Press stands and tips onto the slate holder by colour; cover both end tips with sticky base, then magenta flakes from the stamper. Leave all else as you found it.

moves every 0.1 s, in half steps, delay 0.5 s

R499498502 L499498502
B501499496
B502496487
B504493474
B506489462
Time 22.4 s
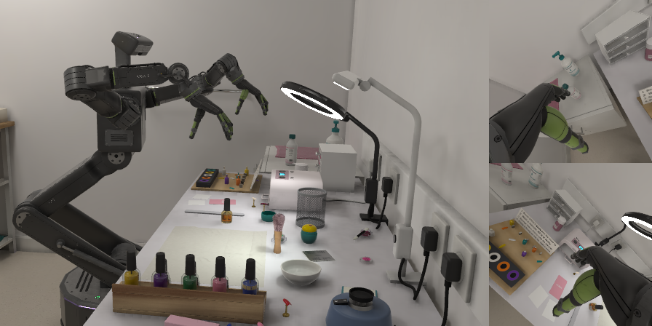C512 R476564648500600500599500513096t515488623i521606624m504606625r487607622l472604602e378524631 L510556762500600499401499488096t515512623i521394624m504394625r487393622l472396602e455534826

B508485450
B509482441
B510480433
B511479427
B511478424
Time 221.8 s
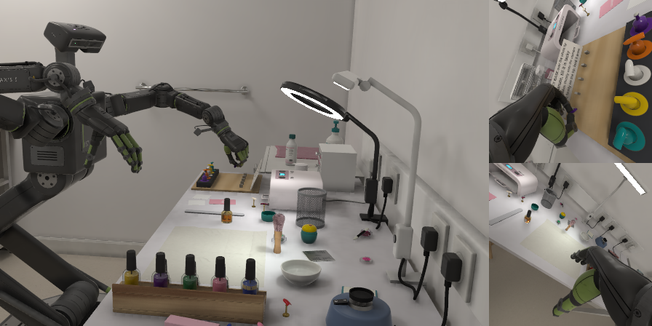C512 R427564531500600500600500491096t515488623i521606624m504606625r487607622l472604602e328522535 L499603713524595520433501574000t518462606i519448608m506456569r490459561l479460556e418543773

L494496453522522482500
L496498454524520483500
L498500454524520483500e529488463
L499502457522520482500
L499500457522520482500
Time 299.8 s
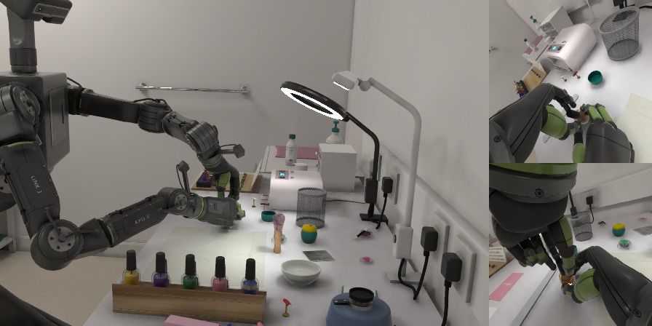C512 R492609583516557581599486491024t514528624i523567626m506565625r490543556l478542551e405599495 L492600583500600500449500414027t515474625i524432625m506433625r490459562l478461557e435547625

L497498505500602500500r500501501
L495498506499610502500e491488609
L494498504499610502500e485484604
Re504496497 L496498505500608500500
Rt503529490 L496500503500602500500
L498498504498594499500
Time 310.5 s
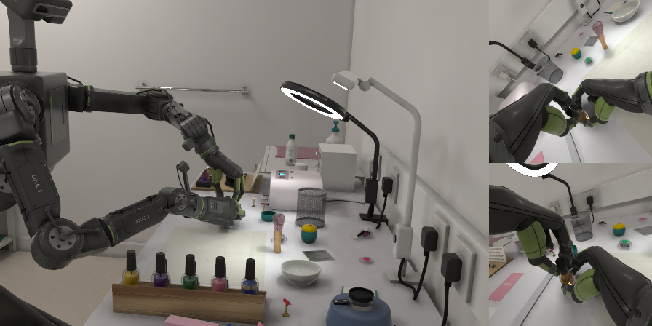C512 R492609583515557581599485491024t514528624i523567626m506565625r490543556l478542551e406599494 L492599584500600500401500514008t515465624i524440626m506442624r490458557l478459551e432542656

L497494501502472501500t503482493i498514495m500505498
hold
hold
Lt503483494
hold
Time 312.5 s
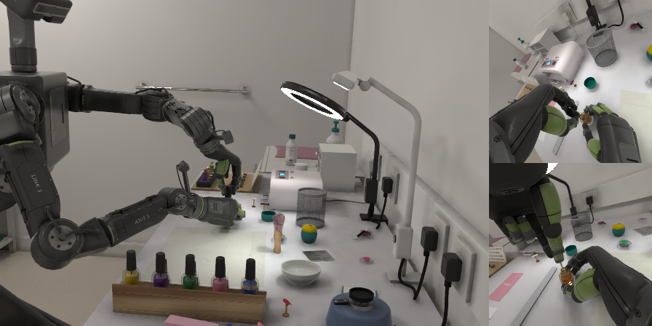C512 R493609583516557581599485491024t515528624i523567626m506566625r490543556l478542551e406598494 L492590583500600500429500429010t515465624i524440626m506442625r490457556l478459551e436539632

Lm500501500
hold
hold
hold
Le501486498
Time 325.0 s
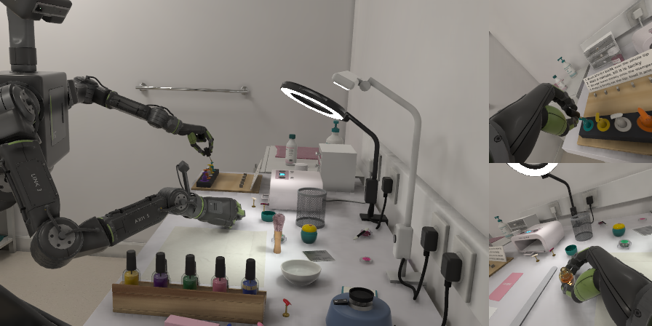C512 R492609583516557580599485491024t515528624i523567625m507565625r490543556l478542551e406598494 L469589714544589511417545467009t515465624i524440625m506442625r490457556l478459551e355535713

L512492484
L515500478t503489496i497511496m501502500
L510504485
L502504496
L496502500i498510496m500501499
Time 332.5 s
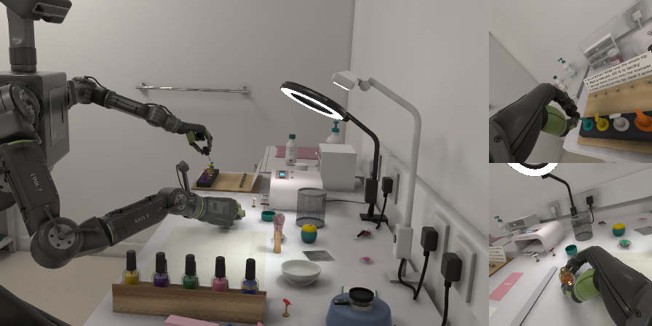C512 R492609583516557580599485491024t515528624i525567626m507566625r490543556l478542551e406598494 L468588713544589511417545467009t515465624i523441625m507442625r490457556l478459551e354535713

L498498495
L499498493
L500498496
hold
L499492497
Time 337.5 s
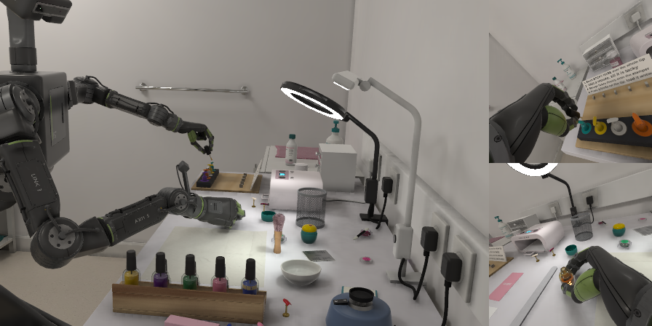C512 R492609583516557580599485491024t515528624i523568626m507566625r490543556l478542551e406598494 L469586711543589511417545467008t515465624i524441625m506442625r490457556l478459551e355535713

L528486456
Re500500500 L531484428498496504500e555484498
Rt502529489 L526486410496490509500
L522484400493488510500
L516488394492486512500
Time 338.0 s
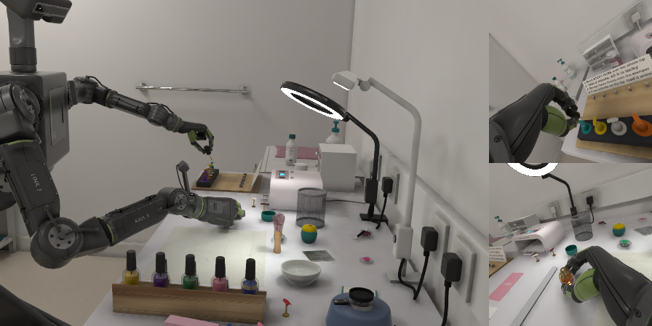C512 R492609583516557580599485491024t514528624i525567626m507566625r490543556l478542551e406598494 L469586711544589511417545467008t515465624i524441625m506442625r490457556l478459551e355535713

L515488396493486510500e589476477
L516488394495486511500e595470470
Rt503529489 L515488396494486513500e596476462
L515490396492486512500e596478453
L515492396492488512500e594478444
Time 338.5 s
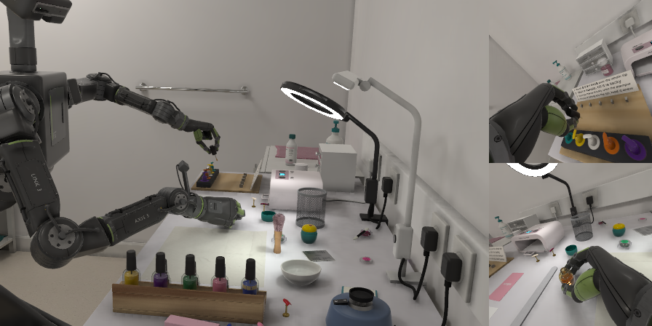C512 R492609583516557581599485491024t514528624i525567626m507566625r490543556l478542551e406598494 L475583695539591511417541462008t515465624i524441625m506442625r490457556l478459551e370531711

L516494394492488512500e591478437
L515496396496490509500
L517500397496492507500
L517504397496492507500
L517506397495492506500e568498415
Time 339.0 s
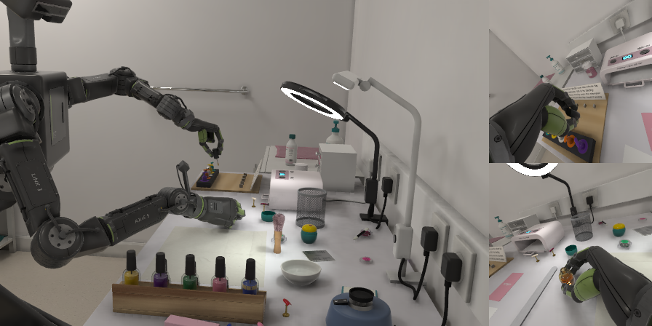C512 R492609583516557581599486491024t514528624i525567626m507566625r490543556l478542551e406598494 L479581667528595509419529449008t515465624i524441625m506442625r490457556l478459551e395525702

L518508395496494505500
L519506398496494505500
Rt503529489 L519506398497494505500
L519508398496492505500e542512405
L518508400495492506500t505486495i497513495e535510401
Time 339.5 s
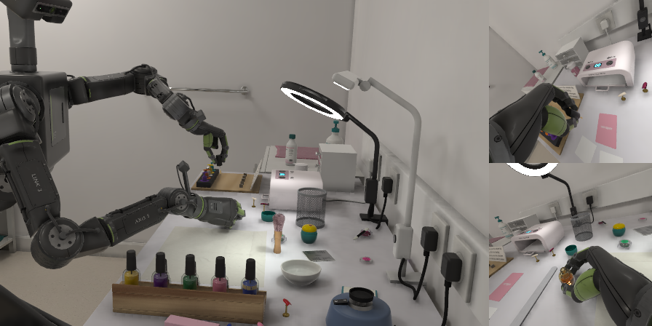C512 R493609583516557581599486491024t515528624i525567626m507566625r490543556l478542551e406598494 L483581639519598507422519440008t515465624i524441625m506442625r490457556l478459551e417523683

L517506401496494505500e528510398
L514508407497494505500
L514510416496494505500
L510516438
L505522462e505536458
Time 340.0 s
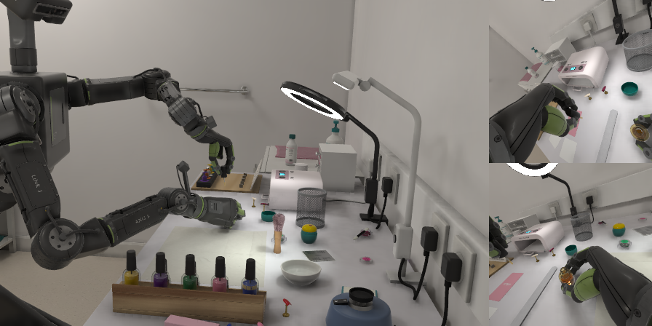C512 R493609583516557581599486491024t515528624i525567626m507566625r490543556l478542551e406598494 L488584608512599504426512434008t515465624i524441625m506442625r490457556l478459551e431525658

Rt503530488i496481493 L502514483e502530483
hold
L499500502
hold
hold
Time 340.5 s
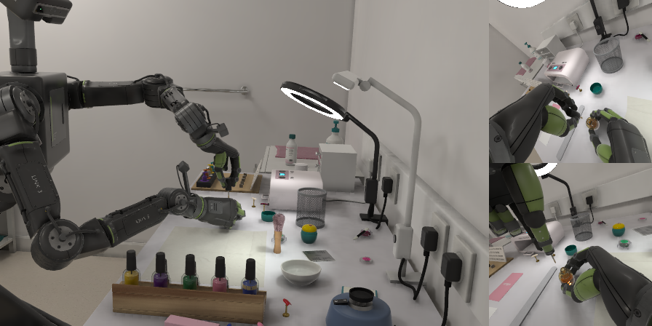C512 R493609583516557581599486491024t515528624i525567626m507566625r490543556l478542551e406599494 L492587585507600501430506429009t515465624i524441625m506442625r490457556l478459551e436529635

hold
hold
hold
hold
hold
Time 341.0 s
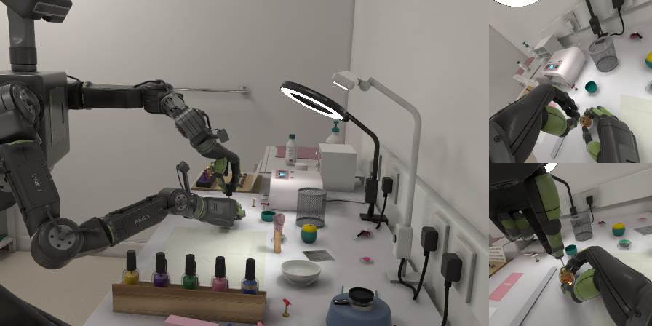C512 R493609583516557581599485491023t516528624i524568626m507566625r490543556l478542551e406598494 L492590582508600501429506429008t515465624i524441625m506442625r490457556l478459551e436533632

hold
L497496505
hold
Lt504485495
L497498501
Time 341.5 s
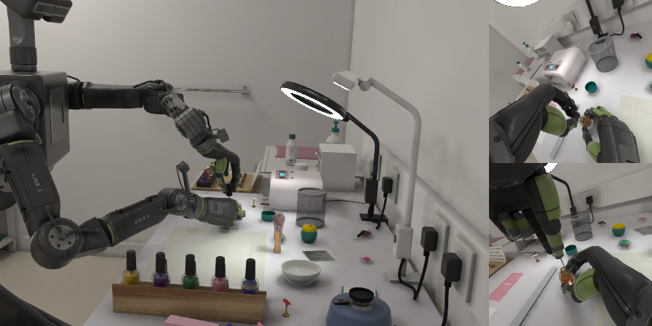C512 R493609583516557581599485491024t516528624i524568626m507566625r490543556l478542551e406598494 L492590582508600501429506429008t515465624i524441625m506442625r490457556l478459551e436533633

hold
L497500501502500501500
L496508500504500502500
Re500502500 L495516497506500501500e501520485
L496522500506500501500e500532487
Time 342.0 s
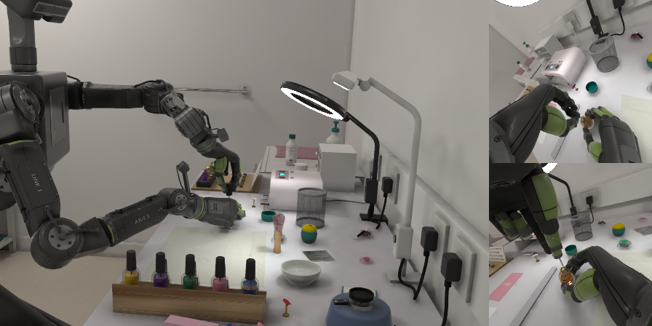C512 R493609583516557581599485491024t516528624i524568626m507566625r490543556l478542551e406598494 L492589583508600501429506429008t515465624i524441625m506442625r490457556l478459551e436533633

L496526503e499534493
Re502504501 L499526502e499526497
L499522502e499524497
L499492502
L498460504
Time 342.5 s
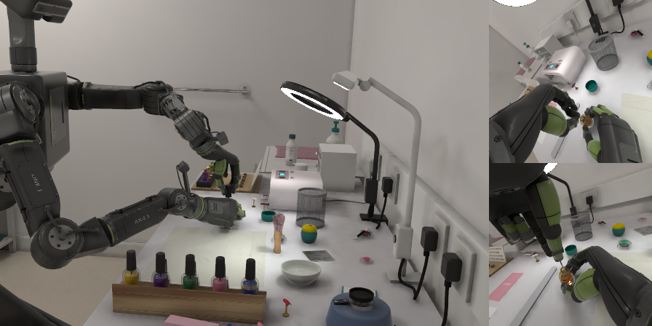C512 R493609583516557581599485491024t516528624i524568626m507566625r490543556l478542551e406598494 L492591582507600504429508430008t515465624i524441625m506442625r490457556l478459551e436535632

L492448512
L487448527
L480462559502508496500t503485495
L474476585503518490500e489480608
L469488600504526487500e477480625
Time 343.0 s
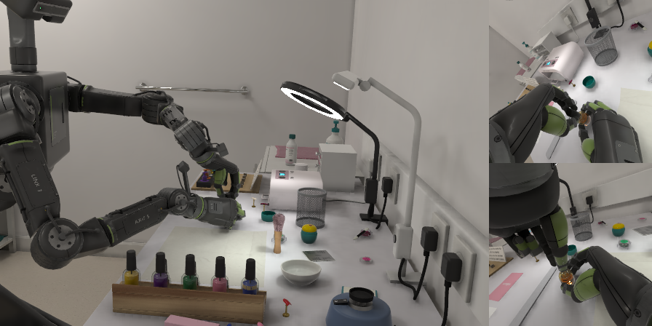C512 R493609583516557581599486491024t516528624i524568626m507566625r490543556l478542551e406598494 L492596583507600505429508430008t515465624i524441625m506442625r490457556l478459551e436541631

L465492603504528487500e464484629
L465494603506530487500e450488629
Rt501529489 L465496603506530487500e439498626
Re501500503 L465496603506530487500e422506622
L465496603506530487500e408508620
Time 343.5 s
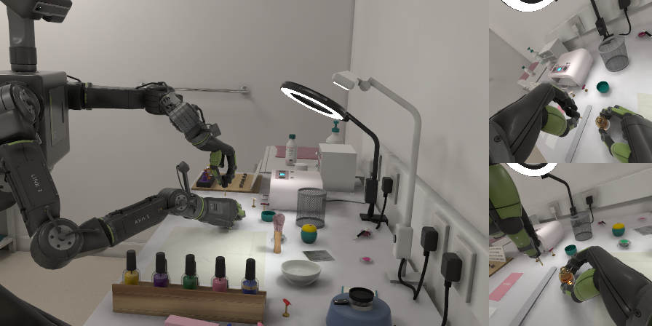C512 R493609583516557581599485491024t516528624i524568626m507566625r490543556l478542551e406598494 L488586594511599506425512434008t515465624i524441625m506442625r490457556l478459551e435535646

L465498603504530487500e393502610
L467494604505528485500
L467496604506528487500
L465496603506530487500
L465496603505530485500
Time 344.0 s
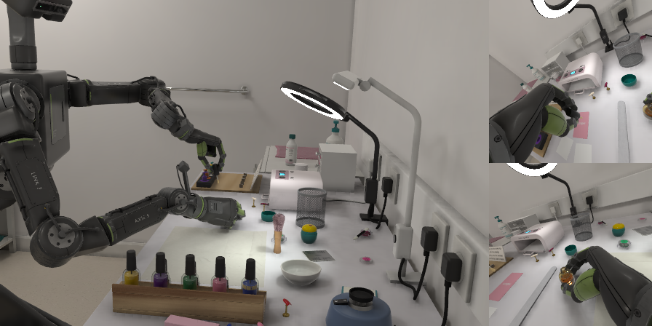C512 R493609583516557580599485491024t516528624i524568625m507566625r490543556l478542551e405598494 L480584622525597506413525458008t515465624i524441625m506442625r490457556l478459551e421533680

L466498601505528485500
L470500592503524488500
L474504576504520491500
L481514557503512495500
L488520539
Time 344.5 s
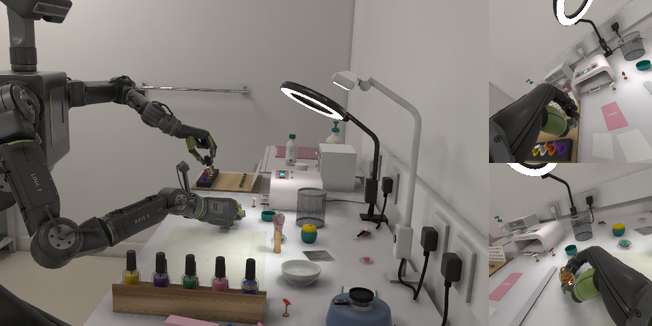C512 R493609583516557580599485491024t515528624i524568625m507566625r490543556l478542551e406598494 L472583649538592502409538484008t515465624i524441625m506442625r490457556l478459551e387534707

L496516518
hold
hold
hold
hold
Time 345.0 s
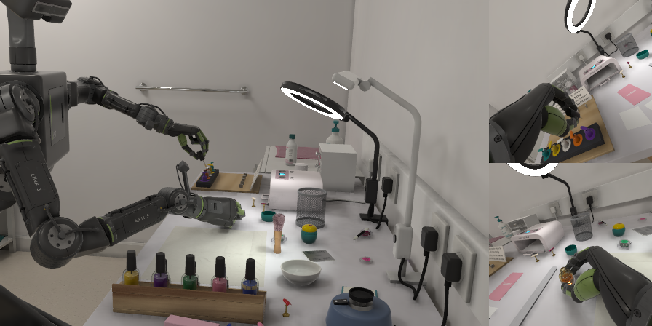C512 R492609583516557580599485491024t515528624i524568625m507566625r490543556l478542551e406598494 L466584671547588497412547503008t515465624i524441625m506442625r490457556l478459551e357535713

hold
hold
hold
hold
L500498496
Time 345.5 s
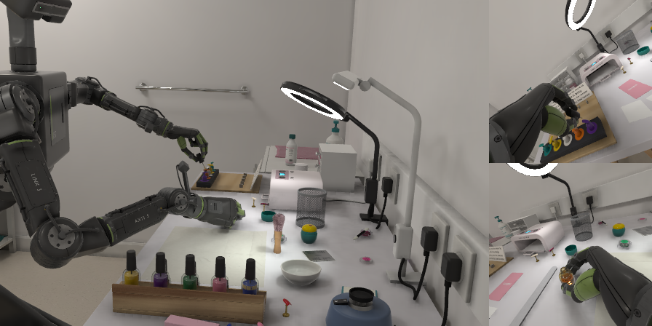C512 R492609583516557580599485491024t515528624i524568625m507566625r490543556l478542551e406598494 L465587674547588496412547504008t515465624i524441625m506442625r490457556l478459551e356536713

L501496494
hold
L501498498
hold
hold
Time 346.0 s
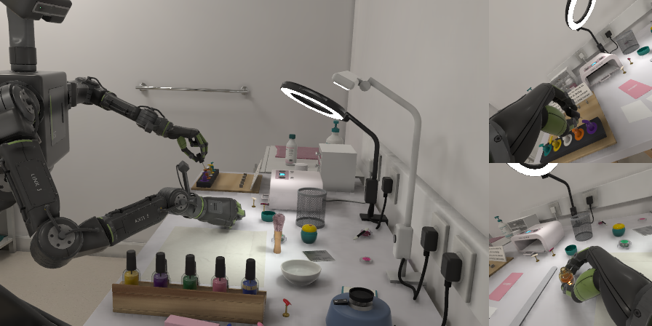C512 R492609583516557580599485491024t515528624i524568625m507566625r490543556l478542551e406598494 L465587674547588496412547504008t515465624i524441625m506442625r490457556l478459551e356536713

L504504502
L509508504500502500500
L509512504
L504512502
L497506496
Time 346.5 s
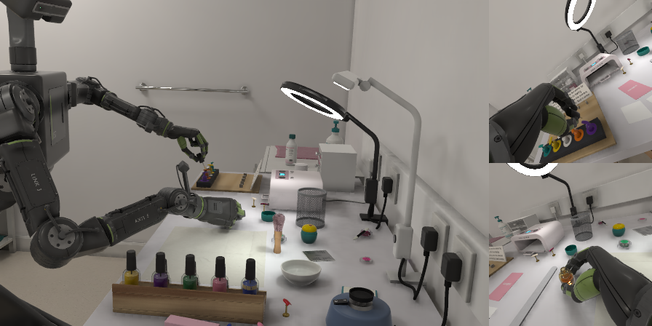C512 R492609583516557580599485491024t515528624i524568625m507566625r490543556l478542551e406598494 L465587674547588496412547504008t515465624i524441625m506442625r490457556l478459551e357536713

L495500493
L495498493
L493496492
L493496492
L493498492
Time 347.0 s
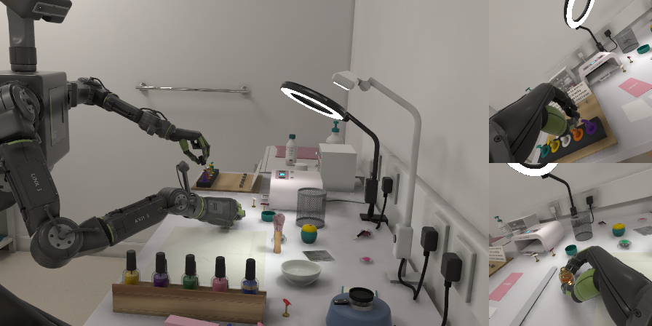C512 R492609583516557580599485491024t515528624i524568625m507566625r490543556l478542551e406598494 L467589675547588496412547504008t515465624i524441625m506442625r490457556l478459551e358536713

L494498490
L494500490
L495500493
L495500496
L495498496
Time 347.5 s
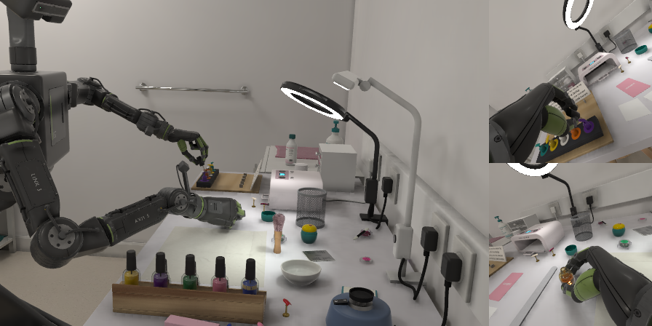C512 R492609583516557580599485491024t515528624i524568625m507566625r490543556l478542551e406598494 L466589674547588496412547504008t515465624i524441625m506442625r490457556l478459551e357536713

hold
L497492496
L499488497
L503486504
L509488513
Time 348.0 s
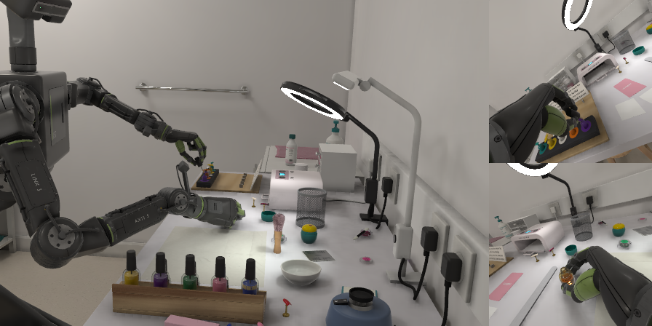C512 R492609583516557580599485491024t515528624i524568625m507566625r490543556l478542551e406598494 L464590672547588496412547504008t515465624i524441625m506442625r490457556l478459551e357536713

L514494518
L514500516
L509506509
L504508502
Rt503529489 L497506496
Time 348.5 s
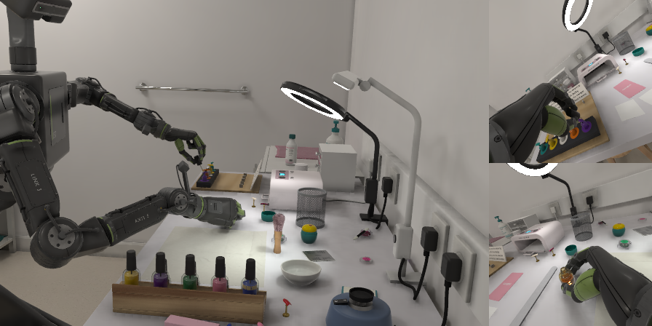C512 R492609583516557580599485491024t515528624i524568625m507566625r490543556l478542551e406598494 L463588672547588496412547504008t515465624i524441625m506442625r490457556l478459551e356536713

L495502493
L493498492
L493496492
L493498492
L494498490
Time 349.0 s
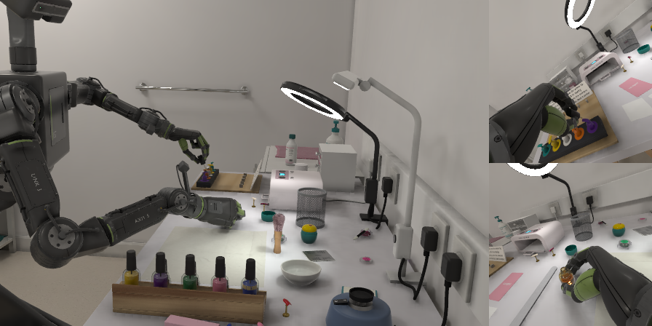C512 R492609583516557580599485491024t515528624i524568625m507566625r490543556l478542551e406598494 L466589675547588496412547504008t515465624i524441625m506442625r490457556l478459551e357536713

L494498490
L494498490
L495500493
L495500496
L497500496
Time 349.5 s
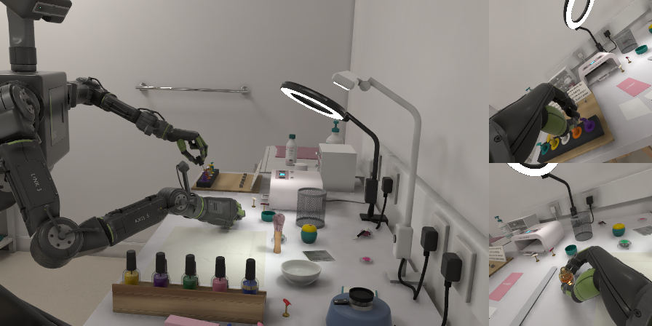C512 R492609583516557580599485491024t515528624i524568625m507566625r490543556l478542551e406598494 L465589674547588496412548504008t515465624i524441625m506442625r490457556l478459551e356536713

L498498495
L498494495
L499488497
L501486507
L506490516
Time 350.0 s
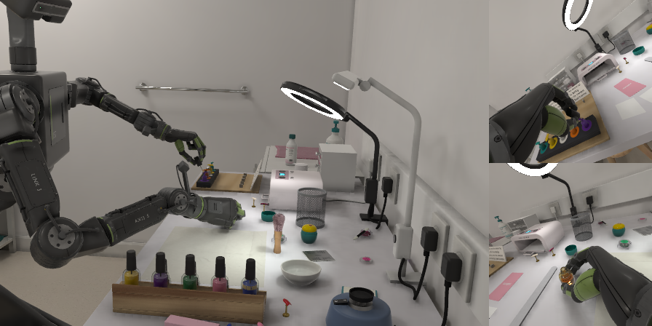C512 R492609583516557580599485491024t515528624i524568625m507566625r490543556l478542551e406598494 L463589672547588496412548504008t515465624i524441625m506442625r490457556l478459551e356536713

L511496519
L514502516
L510508507
L504510502
L497506496
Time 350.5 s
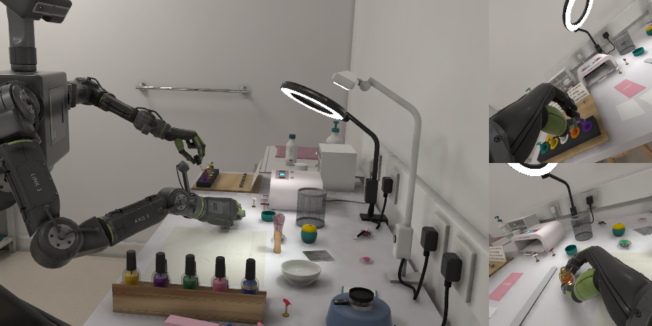C512 R492609583516557580599485491024t515528624i524568625m507566625r490543556l478542551e406598494 L463588672547588496412547504008t515465624i524441625m506442625r490457556l478459551e355536713

L495500493
L493498492
L493498492
L494498490
L494498490
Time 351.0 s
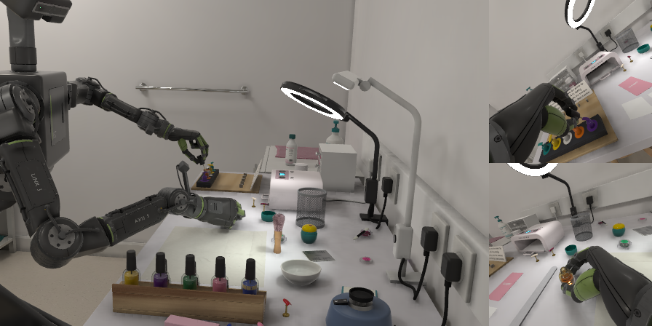C512 R492609583516557580599485491024t515528624i524568625m507566625r490543556l478542551e406598494 L466589676547588496412547504008t515465624i524441625m506442625r490457556l478459551e356536713

L494498490
L495500493
L495500493
L496500494
L496500494
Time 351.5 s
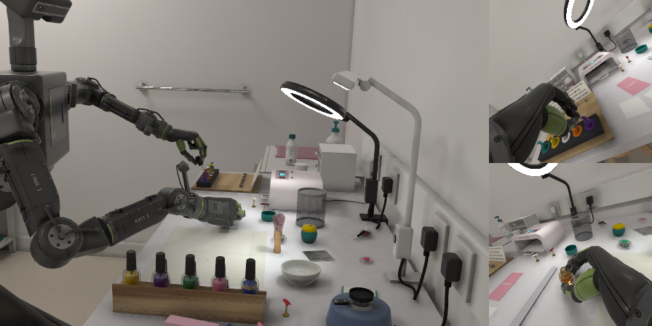C512 R492609583516557580599485491024t515528624i524568625m507566625r490543556l478542551e406598494 L464589675547588496412548504008t515465624i524441625m506442625r490457556l478459551e356536713

L498498495
L498492495
L500486496
L508482497
L517482497
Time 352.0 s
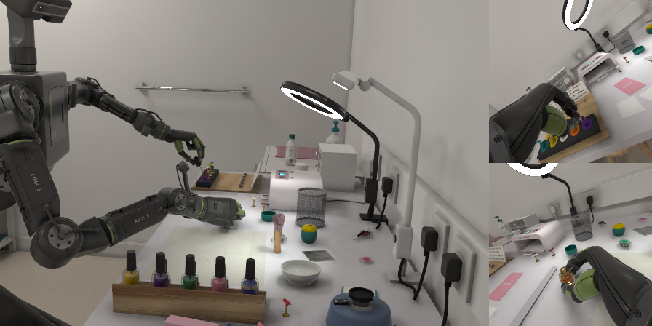C512 R492609583516557580599485491024t515528624i524568625m507566625r490543556l478542551e406598494 L463590673547588496412548504008t515465624i524441625m506442625r490457556l478459551e355536713

L514488498
hold
hold
hold
hold
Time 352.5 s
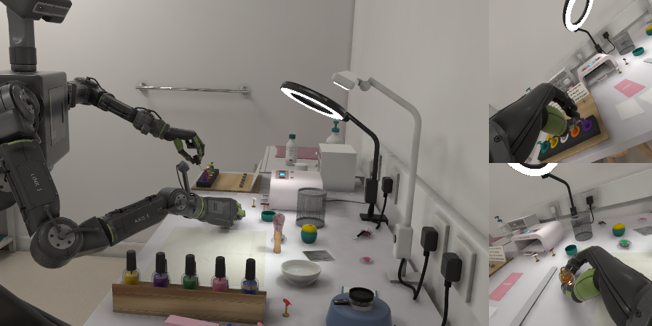C512 R492609583516557580599485491024t515528624i524568625m507566625r490543556l478542551e406598494 L463588672547588496412547504008t515465624i524441625m506442625r490457556l478459551e355536713

hold
L499498497t503486495i497512495m500503498
hold
hold
Lt504483494i498513495m500504498
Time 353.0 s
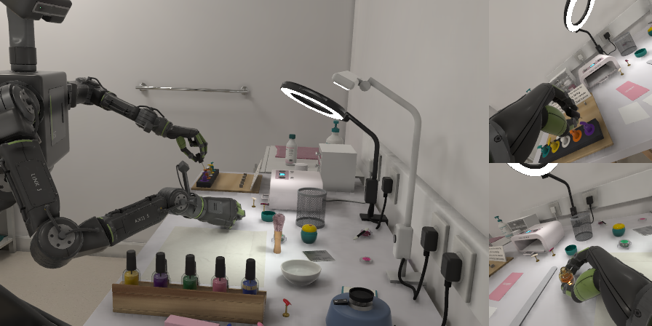C512 R492609583516557580599485491024t516528624i524568625m507566625r490543556l478542551e406598494 L465586672547588496412547504008t515465624i524441625m506442625r490457556l478459551e357536713

L502496496t504480493i498514495m500505498
L510490480i498515495m500506498
L519482460
Re499502502 L527482435500498504500t504482493e566492497
L530488415499496511500t504484494i497513494m500504498e594488490
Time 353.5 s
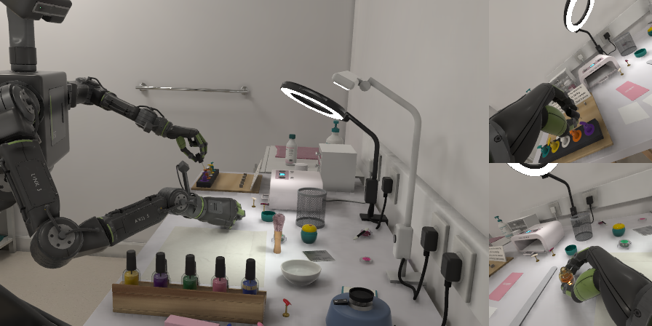C512 R492609583516557580599485491024t516528624i524568625m507566625r490543556l478542551e406598494 L465586672547588496412547504009t515465624i523441625m506442624r490457556l478459551e356536713

L531494404500494513500t503487495i497512495m500503498e612488481
L530500401499496515500t503488496i498511496m500502499e613488468
L530498401499496515500t503487496
L532498402499496515500t503487496
L530500401498496517500
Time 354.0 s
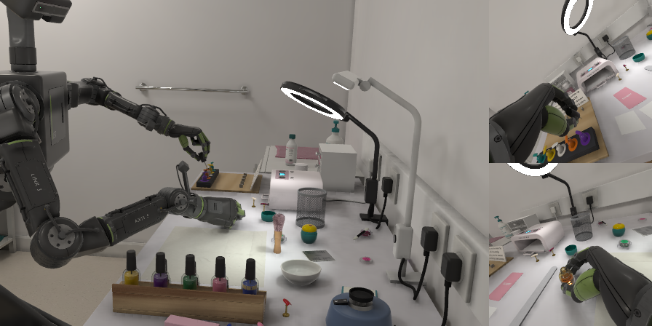C512 R492609583516557580599485491024t516528624i524568625m507566625r490543556l478542551e406598494 L467584667547588496412547504008t515465624i524441626m506442625r490457556l478459551e364536712

L530500401498496517500e601486434
L530498401497494514500t503489497i498510496e595480424
Re500500500 L530498401497494514500
L529498403499496515500
L531498404499496515500
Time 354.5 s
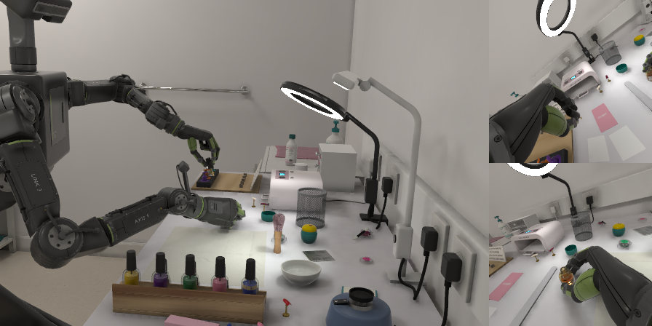C512 R493609583516557580599485491024t516528624i524568625m507566625r490543556l478542551e406598495 L476584639533594497406533500009t515465624i524441626m506442625r490457556l478459551e394532703

L529504403499496515500t503487496
L529500405497496514500
L525502412498496513500
L523506425499496511500
L516514443499498506500e522504437
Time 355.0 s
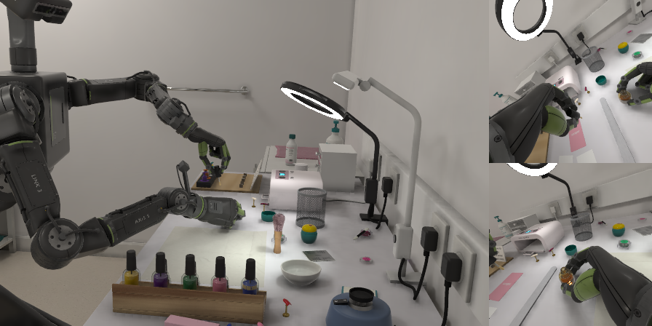C512 R493609583516557580599485491024t516528624i524568625m507566625r490543556l478542551e406598494 L484584612519598497402519495009t515466624i524441625m506442625r490457556l478459551e419528682

Rt501529488i497481494 L510522465e512508461
L503516484
hold
hold
hold
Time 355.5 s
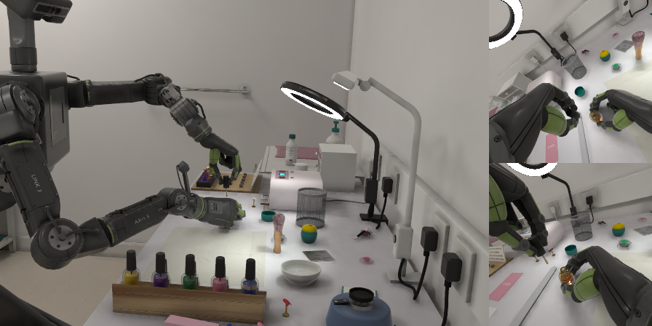C512 R493609583516557581599485491024t516528624i524568625m507566625r490543556l478542551e406598495 L491586588506600496401505491009t515465624i524441625m506442625r490457556l478459551e432530658

hold
hold
hold
hold
hold
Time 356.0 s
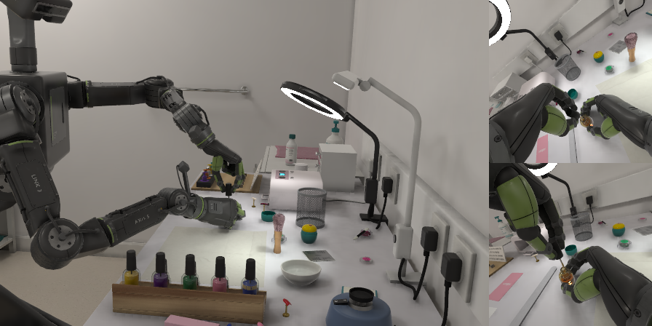C512 R493609583516557581599485491024t516528624i524568626m507566625r490543556l478542551e406598495 L492590583504600496401504491009t515465624i524441625m506442625r490457556l478459551e434531653

hold
hold
L498498504
hold
hold
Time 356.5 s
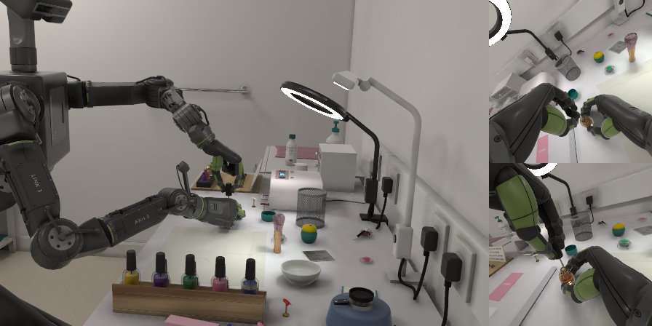C512 R493609583516557581599485491024t516528624i524568626m507566625r490543556l478542551e406598495 L492589583505600496401504491009t515465624i524441625m506442625r490457556l478459551e434531653

L497498501
hold
hold
L498508499504500500500
L496520498510500498500
